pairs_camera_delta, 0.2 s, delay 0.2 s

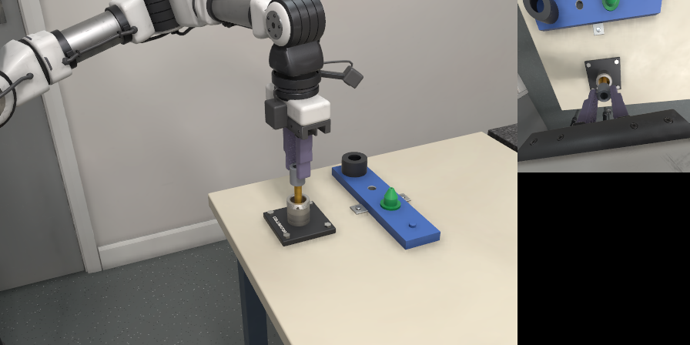R 60 -10 892, 5 87 50, 44 43 -79, 23. Base. Camera 541, -5 -87 -49

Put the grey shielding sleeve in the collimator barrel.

position x=+0 y=+9 z=+5 rotation rx=-0.1 ry=+0.0 rz=+0.0 grip=-23 | base forward=+0 left=+0 turn_left=+0.0
